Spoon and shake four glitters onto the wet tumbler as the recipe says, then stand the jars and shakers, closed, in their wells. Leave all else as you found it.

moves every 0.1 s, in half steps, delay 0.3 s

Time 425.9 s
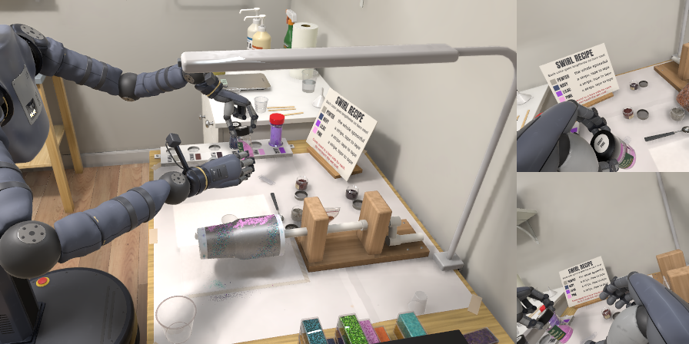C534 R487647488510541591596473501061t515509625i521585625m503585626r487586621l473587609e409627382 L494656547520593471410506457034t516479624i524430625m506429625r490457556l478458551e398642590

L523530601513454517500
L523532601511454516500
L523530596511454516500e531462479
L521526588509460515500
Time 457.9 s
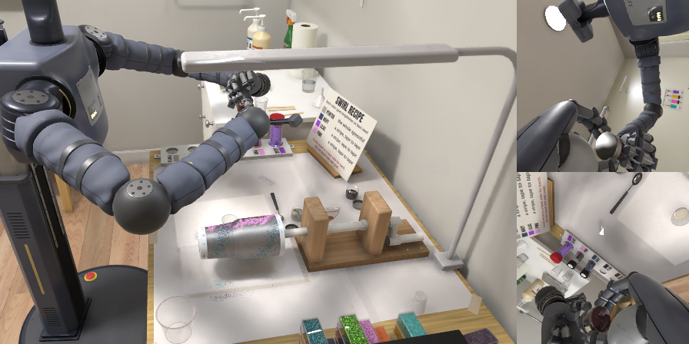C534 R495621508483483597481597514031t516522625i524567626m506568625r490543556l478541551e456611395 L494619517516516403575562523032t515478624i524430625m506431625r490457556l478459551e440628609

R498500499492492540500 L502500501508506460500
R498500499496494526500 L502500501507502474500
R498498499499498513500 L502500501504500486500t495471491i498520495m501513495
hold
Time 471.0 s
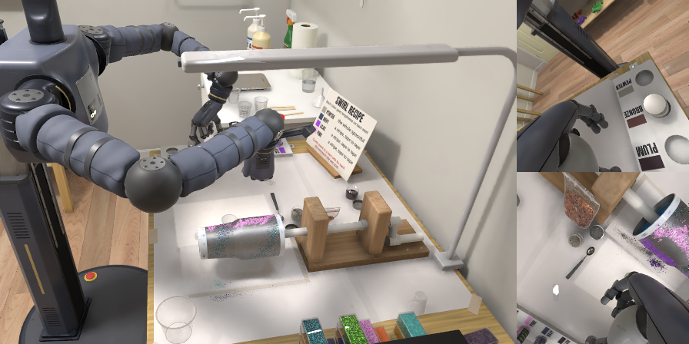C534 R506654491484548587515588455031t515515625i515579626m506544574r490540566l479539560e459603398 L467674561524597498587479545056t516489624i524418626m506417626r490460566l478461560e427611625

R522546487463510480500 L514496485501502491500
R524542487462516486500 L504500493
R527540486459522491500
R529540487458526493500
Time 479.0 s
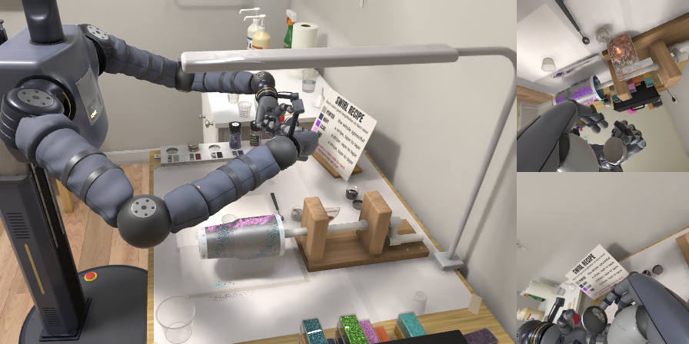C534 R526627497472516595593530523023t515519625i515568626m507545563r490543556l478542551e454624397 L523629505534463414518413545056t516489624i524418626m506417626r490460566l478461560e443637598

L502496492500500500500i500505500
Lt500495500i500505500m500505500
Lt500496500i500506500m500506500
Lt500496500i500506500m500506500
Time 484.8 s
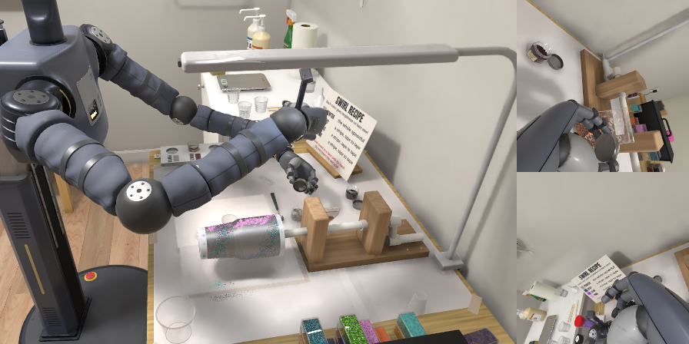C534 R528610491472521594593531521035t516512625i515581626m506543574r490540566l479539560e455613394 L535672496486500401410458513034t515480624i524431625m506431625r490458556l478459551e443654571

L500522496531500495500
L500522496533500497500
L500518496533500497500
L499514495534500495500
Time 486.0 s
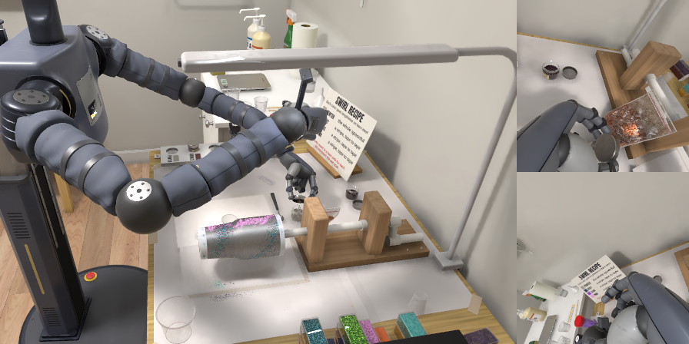C534 R528610491472521594593531521035t516512625i515581626m506543574r490540566l479539560e455613394 L535682494489562422407467487034t515480624i524431625m506431625r490458556l478459551e453638576

L497502489533502497500
L499502490534500495500
L499500490532500494500
L498500492531500495500
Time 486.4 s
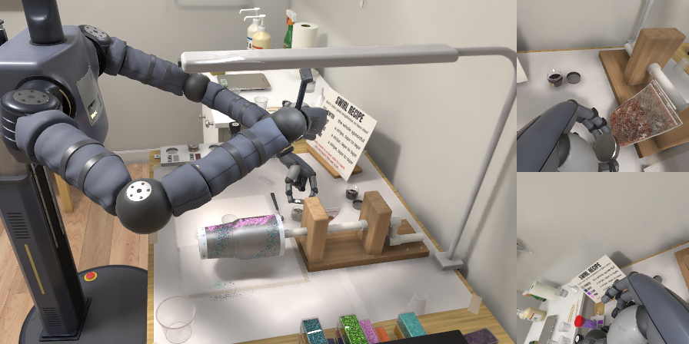C534 R528610491472521594593531521035t516512625i515581626m506543574r490540566l479539560e455613394 L535683492491581442406475479034t515480624i524431625m506431625r490458556l478459551e457633571

L498502499528500496500
L501502510523500497500
L501504517514500499500
L501502517507500500500
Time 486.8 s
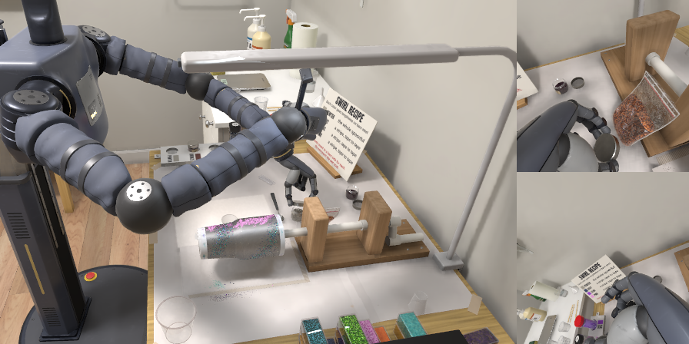C534 R528610491472521594593531521035t516512625i515581626m506543574r490540566l479539560e455613394 L535683491494592460405483474034t515480624i524431625m506431625r490458556l478459551e460628564

L500502512
hold
L500500500
hold
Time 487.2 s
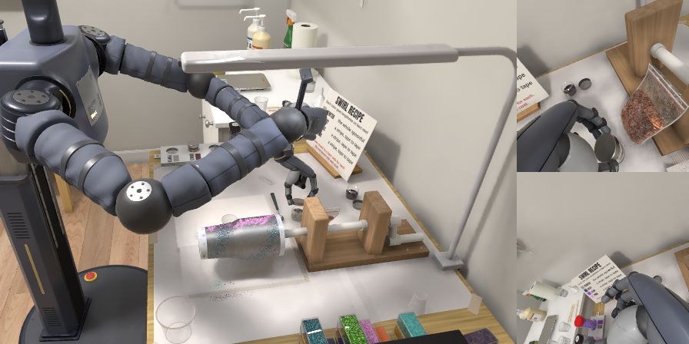C534 R528610491472521594593531521035t516512625i515581626m506543574r490540566l479539560e455613394 L535684495495595469405487473034t515480624i524431625m506431625r490458556l478459551e461627564

hold
L500504500
L502508501
L502512501
L501512498
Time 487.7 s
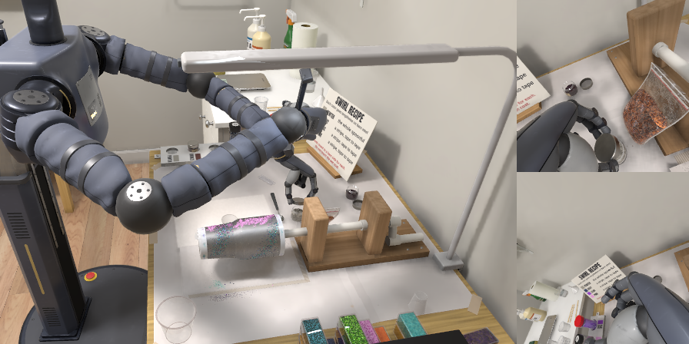C534 R528610491472521594593531521035t516512625i515581626m506543574r490540566l479539560e455613394 L535684495495595469405487473034t515480624i524431625m506431625r490458556l478459551e460627564

L499510497
L499506497501500498500
L499504495503500499500
L498502492505500499500
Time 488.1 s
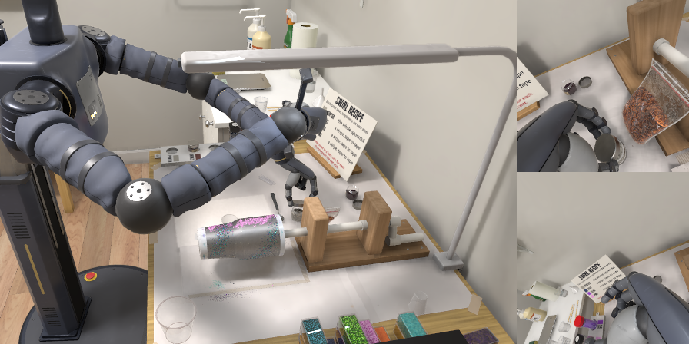C534 R528610491472521594593531521035t516512625i515581626m506543574r490540566l479539560e455613394 L536687495495595469405486473034t515480624i524431625m506431625r490458556l478459551e460628563

L500502493511500497500
L499502495515500498500
L498502492520500498500
L499504495523500497500
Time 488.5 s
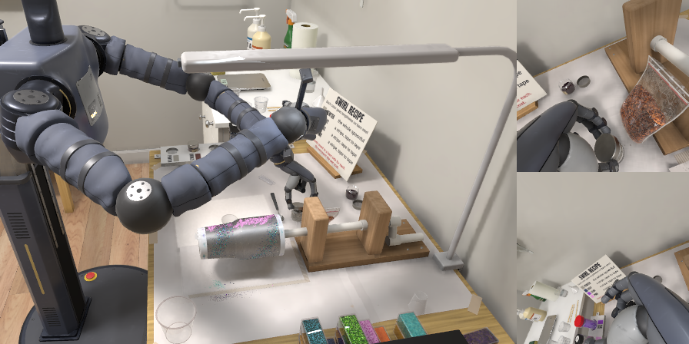C534 R528610491472521594593531521035t516512625i515581626m506543574r490540566l479539560e455613394 L535688494496596472405488473034t515480624i524431625m506431625r490458556l478459551e461628561

L499506495524500496500
L499506495521500496500
L500504496518500497500
L499502497513500498500
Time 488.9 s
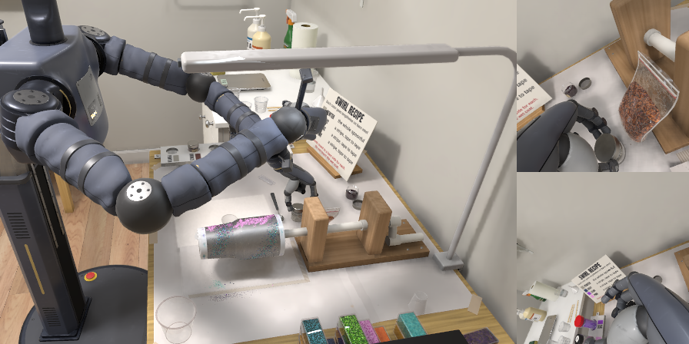C534 R528610491472521594593531521035t516512625i515581626m506543574r490540566l479539560e455613394 L535689493498599487404494471034t515480624i524431625m506431625r490458556l478459551e461626553

L498500499507500500500
hold
L500500500
hold
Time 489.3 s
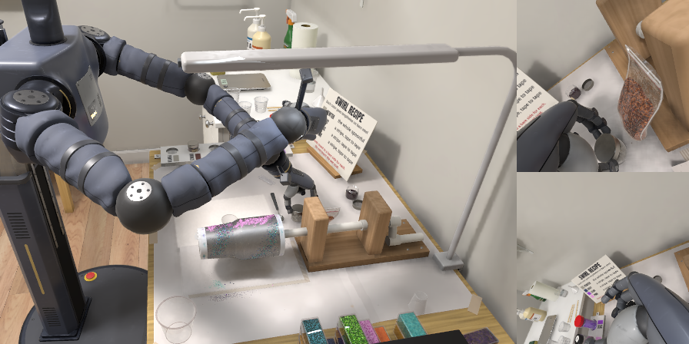C534 R528610491472521594593531521035t516512625i515581626m506543574r490540566l479539560e455613394 L535690493500600500404500471034t515480624i524431625m506431625r490458556l478459551e461625548

hold
hold
L500502500
hold
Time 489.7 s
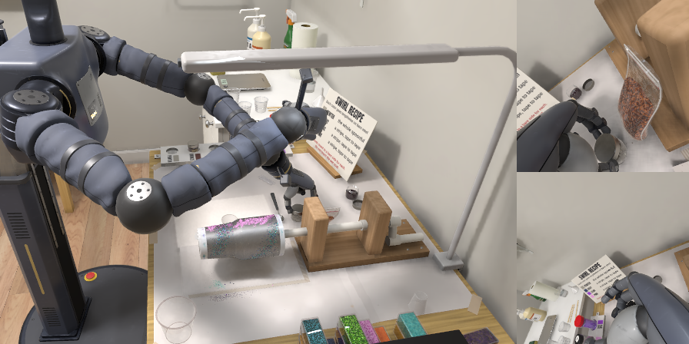C534 R528610491472521594593531521035t516512625i515581626m506543574r490540566l479539560e455613394 L535690493500600500404500471034t515480624i524431625m506431625r490458556l478459551e461625547

L499504502
hold
hold
L500498500t501480496i499509499m500508498r500499500
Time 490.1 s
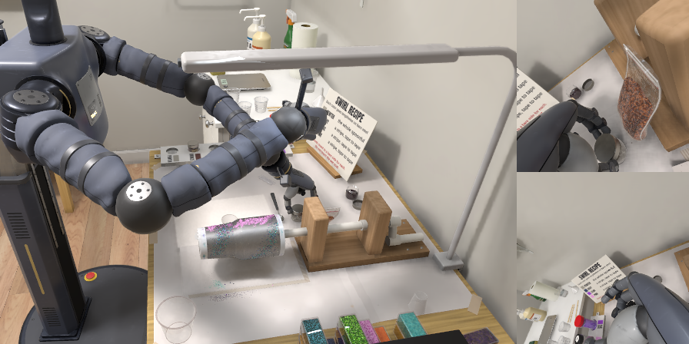C534 R528610491472521594593531521035t516512625i515581626m506543574r490540566l479539560e455613394 L535690492500600500404500471034t515480624i524431625m506431625r490458556l478459551e461625547

L500492500t502471491i498514497m499513496
L500482500t503469490i498515496
L499476502t503468490i498517495m500516494
L500478500
L500484500
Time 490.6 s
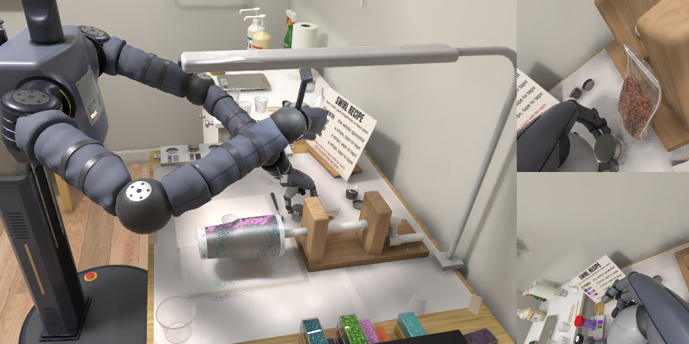C534 R528610491472521594593531521035t516512625i515581626m506543574r490540566l479539560e455613394 L535689492500600500404500471033t515479624i524431626m506431625r490457556l478459551e462624548

hold
hold
hold
Ri500501500m500500501
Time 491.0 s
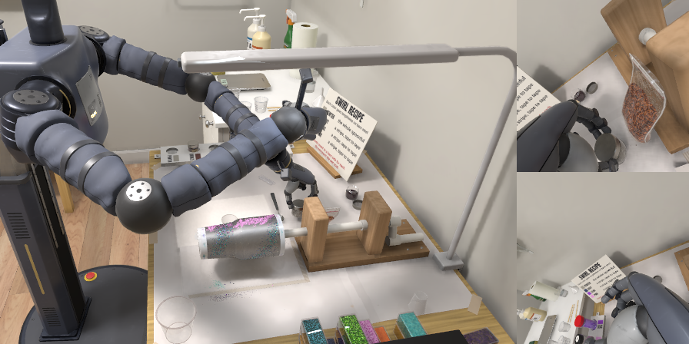C534 R528610491472521594593531521035t516512625i515581626m506543574r490540566l479539560e455613394 L535685493500600500404500471032t515479624i525432626m506431625r490457556l478459551e462622549

Rt499494501i502508501m500501512
Rt499486501i505516501m499515535
Rt500480499i505517500m499537546
Rt500483497i506515498m501557535
Rm502546515
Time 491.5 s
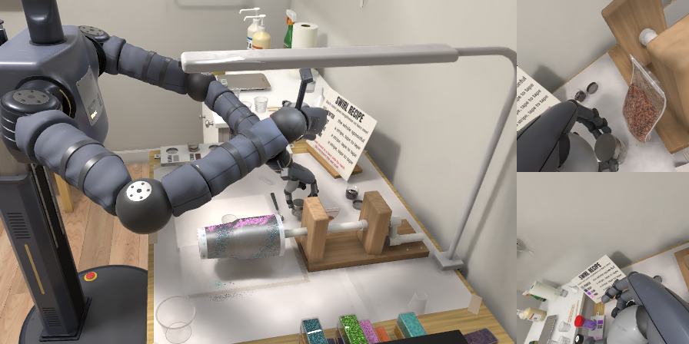C534 R528610491472521594593531521042t515508626i516587626m506543583r490540566l479539560e455613394 L535685493500600500404500471032t515479624i525432626m506431625r490457556l478459551e462622549

Rm501527501
hold
hold
R498498499m500501500 L496486502498498499500
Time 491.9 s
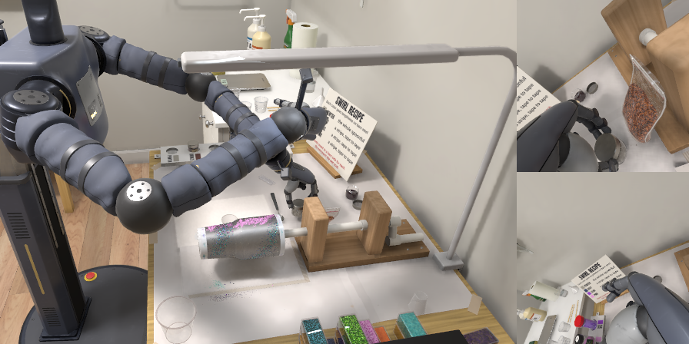C534 R528610491472521594593531521096t515489623i523603625m506601627r490540566l479539560e455613394 L535685493500600500404500471032t515479624i525432626m506431625r490457556l478459551e462622549

R497498498501502498500 L491472506495496501500
R491496492501504494500 L477460519485492505500
R484496488502506489500t500509501i501496500m500496500 L458456531479486508500
R478492482502510485500t500516501i501489500m500488500 L441460543470480510500e490510601
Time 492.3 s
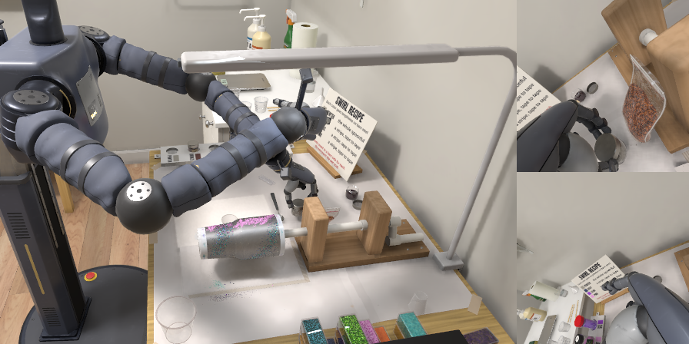C534 R528610490472521594593531521096t515488623i523604625m506607625r490540566l479539560e455613394 L535683493500600499405500470032t515479624i525432626m506431625r490457556l478459551e463621551

R475490480504512482500t500515501m500488500 L428468552462474512500e478524613
R473490479505514480500t500513500i500494499m500488500 L423474556458472514500e466530613
R473492479504514482500t500507500i500491499m500488500 L422474555458474514500e458526608
R472492476503512480500t500503500i500499500m500499500 L423476554459474517500e449526602
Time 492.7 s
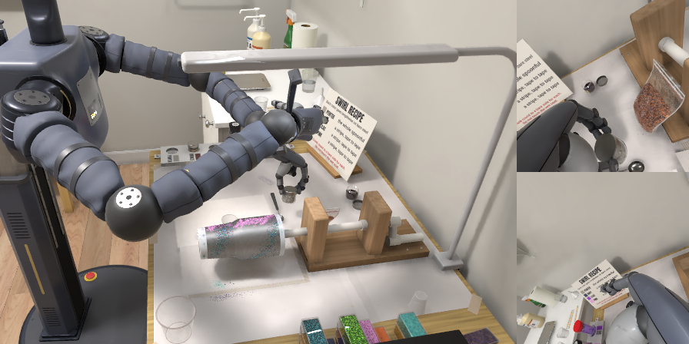C534 R525609487480521596596522516081t515500624i524594627m506598625r490540566l479539560e449613387 L524674499495598480409487460032t515479624i525432626m507431625r490457556l478459551e461623572

R472490476503512480500t501508500i500497500m500499500l500500499 L423476554459474517500
R474492477504512482500t500502500i500496500m500496500l501500500 L420478554458472514500
R476492478505512480500t500501500i500496500m500495500l501500500 L421476553458472514500
R474496484507510481500i500496500m500495500 L432470545461474518500
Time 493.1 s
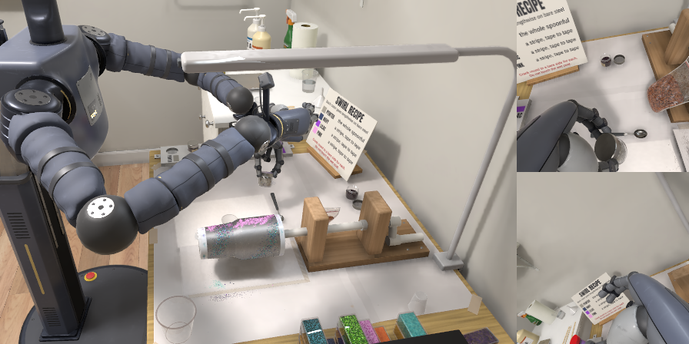C534 R519607482493521598600506506064t515509624i524588625m506589625r490540566l479539560e440612379 L507668510493586450421464450032t515479624i525432626m507431625r490457556l478459551e450629595

R475504492509508485500t500505500i500498500m500499500 L449464534463474522500
R478518505515502488500t500499500m500498500 L475452518469474528500
R480528521518496490500 L500438500473476533500
R484536530521492489500t500497500 L519430488474476535500
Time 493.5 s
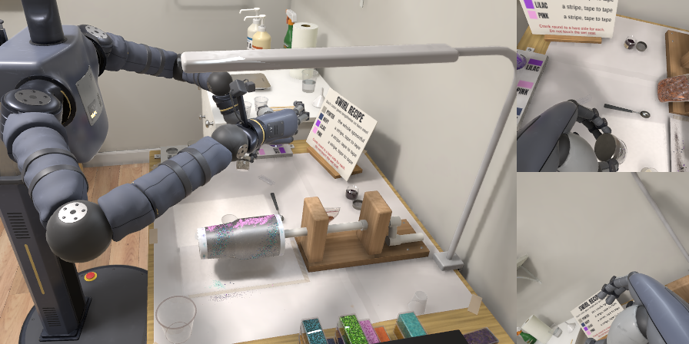C534 R514606478505515599600491496055t515513624i524583625m506583625r490540566l479539559e433611374 L491660520498564423440437450032t515479624i525432626m506431625r490457556l478459551e435631612

R485538533522492490500t500499500 L527428483474476538500
R482538533522492490500e506558525 L528426482476478539500
R482540533521492492500 L528424482477478538500
R483538532521492492500 L527424483477476538500
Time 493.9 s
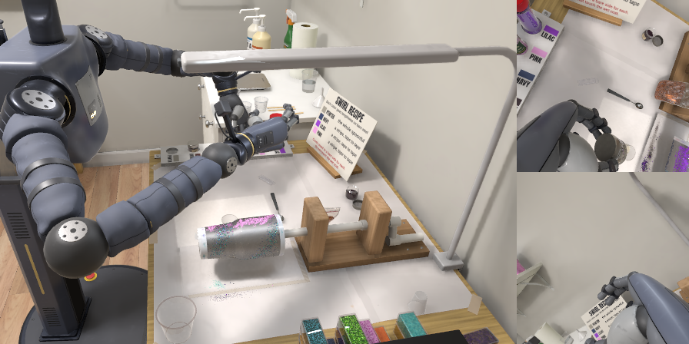C534 R510611483502502600599484499056t515511624i524583625m506582625r490540566l479539559e433623377 L493647519499549413465418455032t515479624i525432626m507431625r490457556l478459551e439628610

R484536535522492490500 L525426482478478536500
R484532537519494493500 L521436485481480531500
R485524540515494495500 L517450487484484526500
R488508542509496496500 L510468495491490515500
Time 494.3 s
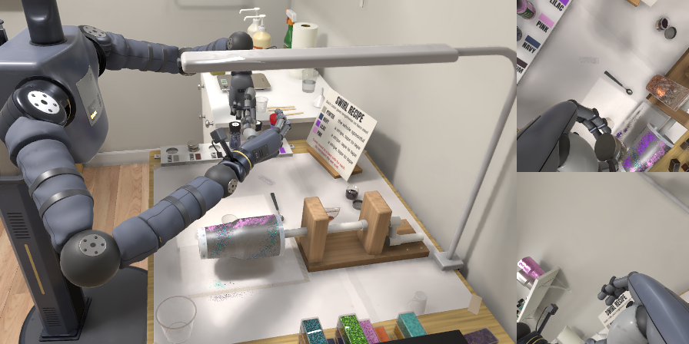C534 R506619490495486599597477501056t515511624i524583625m506582625r490540566l479539559e435633383 L499630515503533406498406467032t515479624i525432626m507431625r490457556l478459551e447623603

R493498542504498498500 L504486498496496507500
R496494533 L501496498
R496496521t500504500i500496500m500496500 L500498500498500499500
R498496511t500505500i500495500m500495500 L500500500
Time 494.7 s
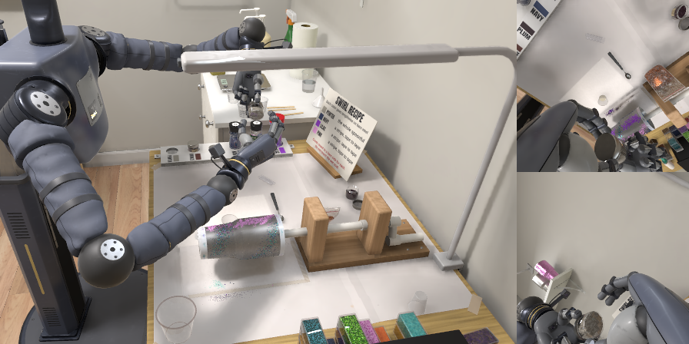C534 R503622500491476597596473503056t515511624i524583625m506582625r490540566l479539559e438641390 L502620512508525403517404477032t515479624i525432626m507431625r490457556l478459551e450621600

Rt500505500i500495500m500495500
Rt500504500i500495500m500495500
Rt500504500i500495500m500495500
Rt500504500i500495500m500495500
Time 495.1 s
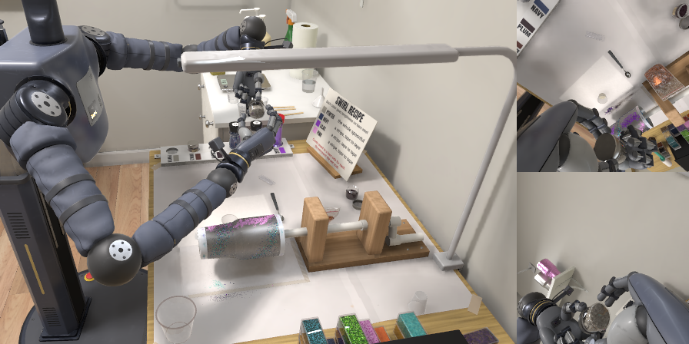C534 R502622503491476597596473503048t515515624i524579625m506578626r490540566l479539559e438643393 L502620512509524403517404478032t515479624i525432626m507431625r490457556l478459551e450621600

Rt500504500i500495500m500495500
Rt500504500i500495500m500495500 Lt504468490i497518495l500499500
Rt500504500i500494500m500499500
Rt500501500i500498500m500498500
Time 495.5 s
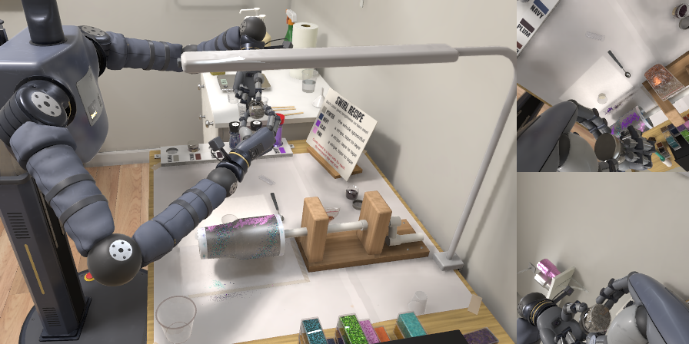C534 R503622503491476597596473503037t515520624i524572626m506572626r490540566l479539559e438643393 L502620512508524403517404478032t515479624i525432626m506431625r490457556l478459551e450621600

Rt500508499i499495499m500495499r500500499l500500499
Rt501514497i499492498m500492497r500500497l500500497
Rt501513497
Rr500500497l501500497
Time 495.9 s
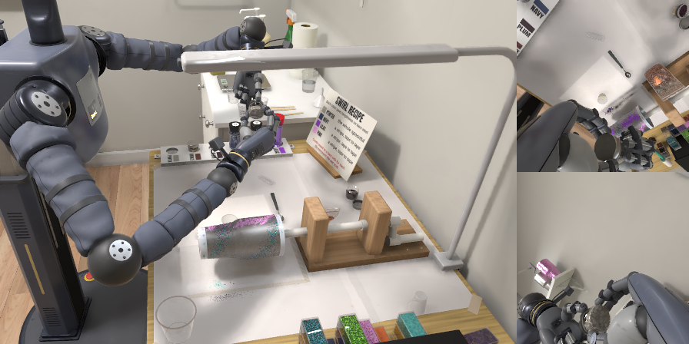C534 R503622503491476597596473503034t515521625i524570626m506570626r490540566l479539559e438643393 L502620512508524403517404478032t515479624i524432626m506431625r490457556l478458551e450621600

Rt501512497m500493498r500500497
Rt501513497l500500498
Rr499500497l500500498
Ri499492498m500492498l500500498
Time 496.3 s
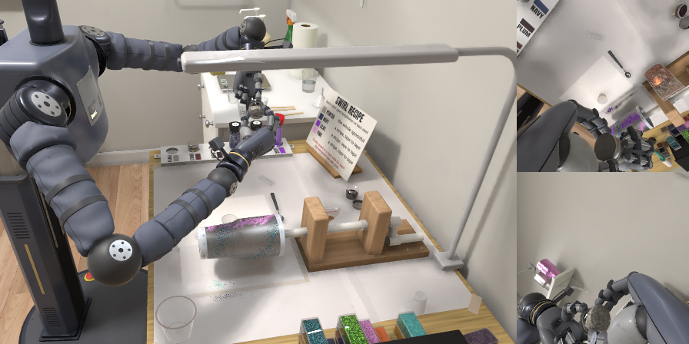C534 R503622503491476597596473503031t515523624i524569626m506569625r491540562l479539556e438643393 L502620512508524403517404478032t515479624i524432626m506431625r490457556l478458551e450621600

R498500499500500504500t501514497r500501497l500501498 L500498500499500497500
R498500499499496513500r500501498 L500498500500502488500
R500500500499492525500t501516497i498491498m500491497l500501499 L500498500502506473500
R500500500496490542500t501516496r500501499l500501499 L500498500504510458500
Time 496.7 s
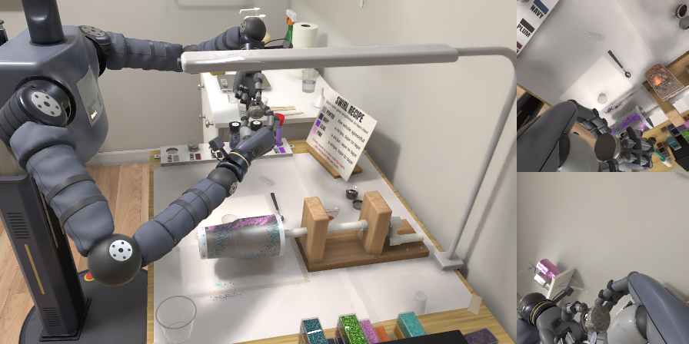C534 R503622503491476597597474502031t515523624i525569626m506569626r490540558l479540553e438643393 L502620512509524403516404478032t515479624i524432626m506431625r490457556l478458551e450621600

R500500500494486555500 L500498500506514445500
R497500501493484561500i499490498r500501499l500501499 L500500500505516438500
R498500499494484564500 L500498500505516435500
R497502501493484566500 L500498500505516435500
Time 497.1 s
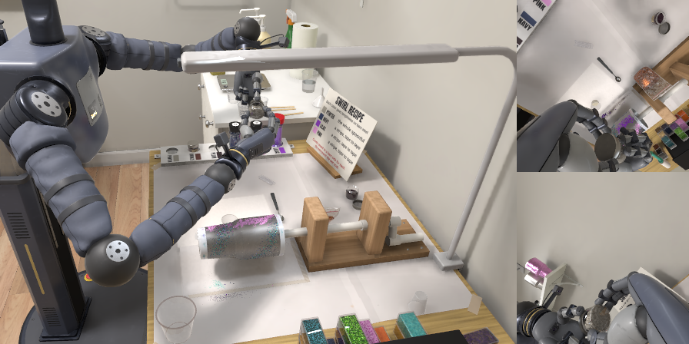C534 R503622503491476597600498509031t515523624i524569626m506569626r490541557l478541552e437642390 L502620512509524403491403475032t516479624i524432626m506431625r490457556l478458551e447623603

R500500500493484566500r499501499 L500498500505516435500
R500500500494484564500 L500500500505514435500
R500500500494482564500 L500498500505514435500
R500500500494482564500 L500498500506516436500
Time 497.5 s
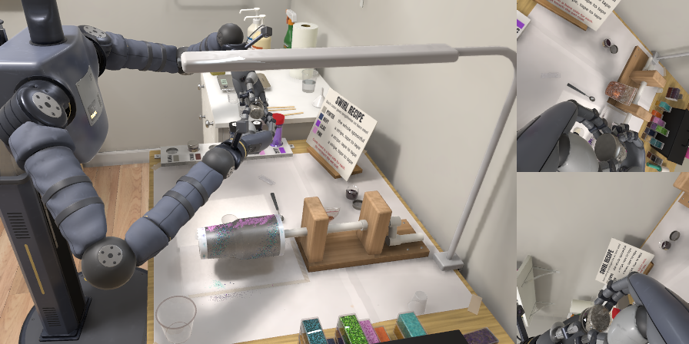C534 R503622503491476597587546519030t515523624i525569626m506569626r490542556l478542551e438641390 L502619512508524403444421476032t516479624i524432626m506431625r490457556l478458551e440627609

R500500500494484564500 L500498500506516436500
R500500500493484566500 L500500500505516435500
R500500500493482566500 L498500499505516435500
R500500500494482564500 L497500501505516435500
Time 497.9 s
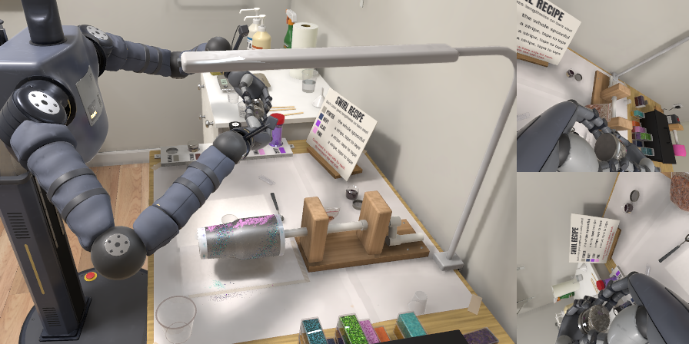C534 R503622503491475596551582526030t515523624i525568626m506569626r490543556l478542551e444635392 L502619512508524403410460482032t516479624i524432626m506431625r490457556l478458551e432633613

R500500500493484561500 L500500500505516435500
R500502500493484561500 L500500500504516437500
R500500500495484562500 L498498499505516438500i497518494m499515495
R500500500495484562500 L500498500504514439500
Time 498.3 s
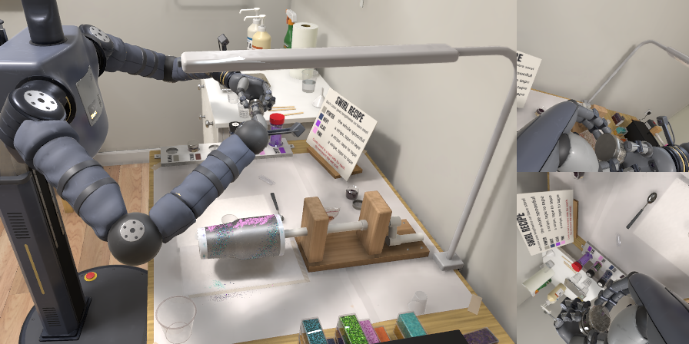C534 R502622503491476597496597524030t514523624i525568626m506569626r490543556l478542551e451631398 L502619512508524403401515495032t516479624i524432626m506431625r490457556l478458551e426637616

R502500501494484560500 L500498500504514439500e524432515
R500500500493484557500 L499498502503514441500
R500500500495486551500 L497498501504514448500
R500500500496490537500 L497498501502512462500t499468489m500513495
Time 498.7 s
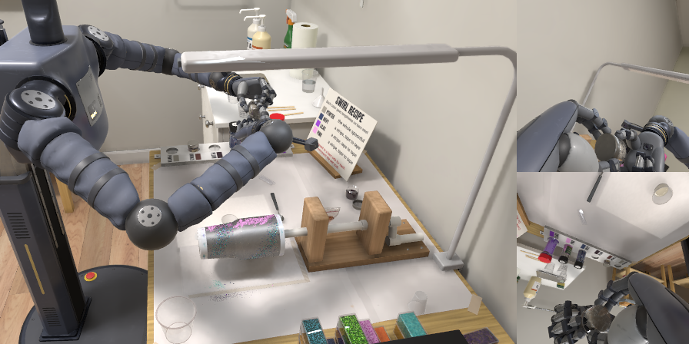C534 R503622503491476597449584516030t514523624i525568626m506569626r490543556l478542551e457629405 L502619512509524403419558507032t517479624i524432626m506432625r490457556l478458551e428625620

R498500499497494524500 L498498499503508476500
R499500497 Lt493468489m501511496
R501500498501500503500 L497500501500500496500
Lt490469490
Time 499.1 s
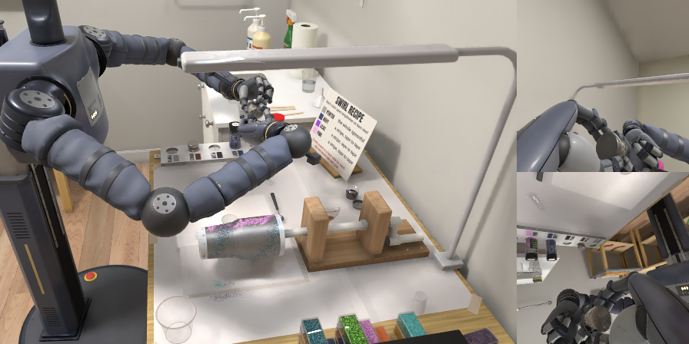C534 R502622503491476597426566509029t507524623i525567626m507570626r490543556l478542551e460628411 L502619512508524403440579514031t523478624i523431626m505434625r490457556l478458551e432622619

L499500502
Lt489469489
hold
hold
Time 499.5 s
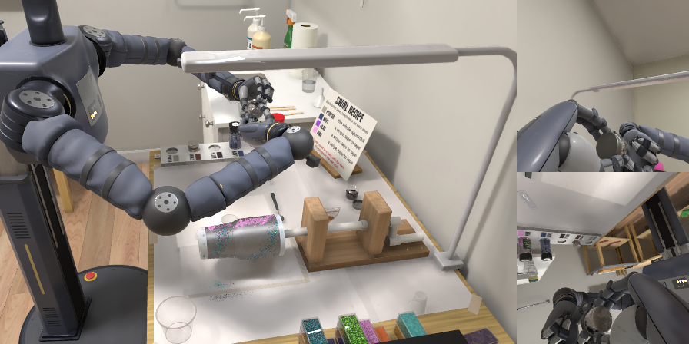C534 R503622503491476597425566509029t506524623i525567626m507571626r490543556l478542551e460629411 L502619512509524403441580514031t522478624i523431626m506433626r490457556l478458551e432622619

R498498499 Lt489469489m501513495
hold
Rt510516498m499489497
Rt510509499i498498499m499494498r500499502l500499501
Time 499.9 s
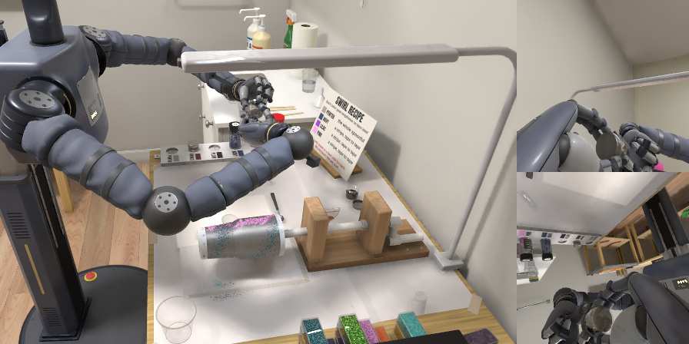C534 R503622503491476597425566509029t506524623i525567626m507571626r490543556l478542551e460629411 L502619512509524403441579514031t521478624i523431626m506432626r490457556l478458551e432622619

Rt510497501i498508500m499504499r500498506l501499503 Lt489469489
Rt509489501i499514500m499510499l501497506
Rt509487501i499512500m500512500l501498507 Lt496470490i498517495m500516494
Rr500500502 Lt509471492i498514495m499518493
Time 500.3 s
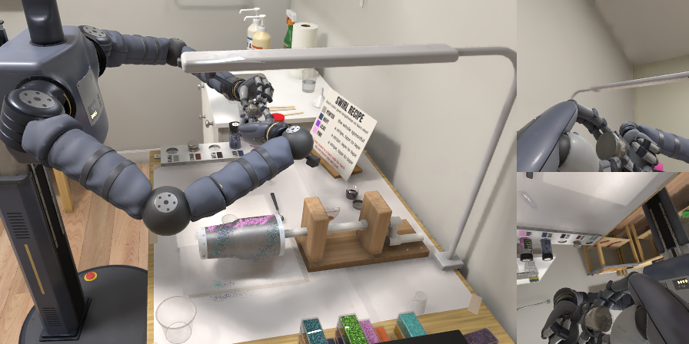C534 R503622503491476597425566509030t505524623i525568626m507571626r490542557l478541552e460629411 L502619512509524403441579514032t517478624i524431626m506431626r490457556l478458551e432622619

Rt501496500r500500502 Lt515472493m498519493
Rr500500502 Lt517471493
R499500497r500500502
R501502491r500500502
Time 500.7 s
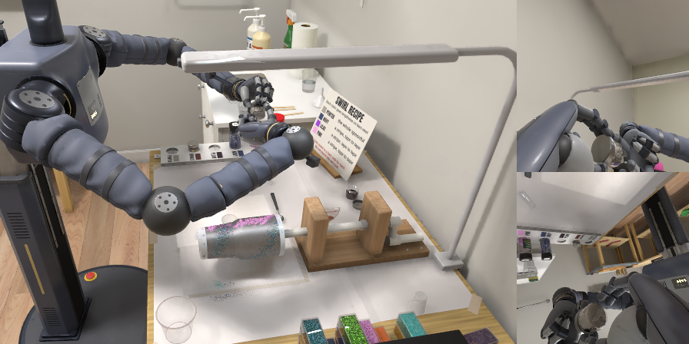C534 R503622503491476597425565509054t516512624i524582626m506582625r490541563l479539559e460629411 L502619512509524403442580514030t501477622i525435625m508429626r490457556l478458551e432622619

R503506480 Lt509468490i496515495m498517493
R503508469r500500501 L498506503503498499500
R501508463 L492516509507494500500
R502506471 L485536521517486499500
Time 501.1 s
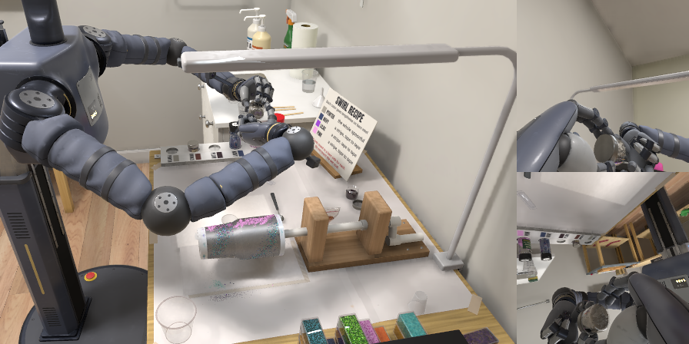C534 R503622501491476597425565509056t515511624i524582626m506582625r490541565l479539559e460629410 L502619512509524403442580514032t512479624i525433625m507431626r490457556l478458551e432622619

R502504482 L478556531527478498500
Ri500499500 L473570540533472499500m500514494
L471576543538472500500
L472576542540474503500
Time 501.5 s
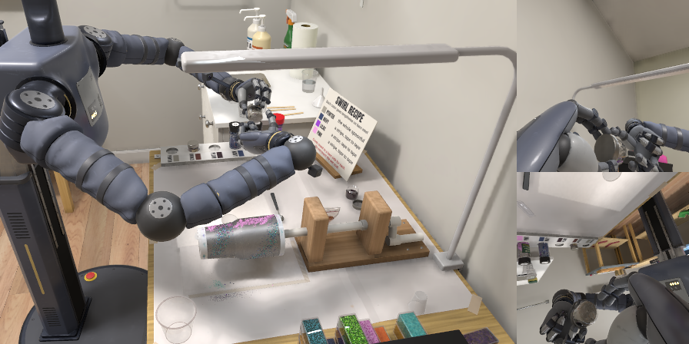C534 R503624495491476597425565509056t515511624i524582626m506582625r490541566l479539559e458629407 L500625515517533407441579517032t514480624i523433625m506432626r490457556l478458551e425624623

L475572541540478508500
L477570542542482512500
L479568541543484514500
L482564541542484516500
